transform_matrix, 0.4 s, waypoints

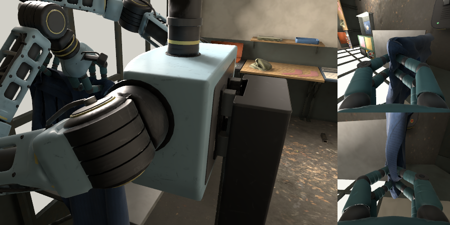R 507 -96 1305, 0 -9 -100, 4 100 -9, 1, tips 18 -12 129, 19 6 128, -19 10 129, -19 -7 128. L 314 -77 1299, -3 -64 -77, 3 77 -64, 2, tips 18 9 128, 19 -9 129, -19 -10 129, -19 7 128. Base. Camera -93 481 1512, 31 -86 -40, -94 -35 3
right matrix: -0.999 0.043 -0.002 0.507 0.043 0.995 -0.088 -0.096 -0.002 -0.088 -0.996 1.305; gripper: 0.001; thumb: 0.018 -0.012 0.129; index: 0.019 0.006 0.128; middle: -0.019 0.010 0.129; ring: -0.019 -0.007 0.128
left matrix: -0.999 0.029 -0.033 0.314 0.043 0.765 -0.642 -0.077 0.006 -0.643 -0.766 1.299; gripper: 0.002; thumb: 0.018 0.009 0.128; index: 0.019 -0.009 0.129; middle: -0.019 -0.010 0.129; ring: -0.019 0.007 0.128
base: 0.000 0.000 0.000

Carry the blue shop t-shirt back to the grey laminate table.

right matrix: -0.999 0.043 -0.002 0.506 0.043 0.995 -0.088 -0.096 -0.002 -0.088 -0.996 1.196; gripper: 0.000; thumb: 0.018 0.012 0.115; index: 0.019 -0.026 0.102; middle: -0.019 -0.025 0.103; ring: -0.019 0.026 0.103
left matrix: -0.999 0.029 -0.032 0.315 0.043 0.765 -0.643 -0.077 0.006 -0.644 -0.765 1.189; gripper: 0.000; thumb: 0.018 -0.012 0.116; index: 0.019 0.026 0.103; middle: -0.019 0.026 0.103; ring: -0.019 -0.024 0.104
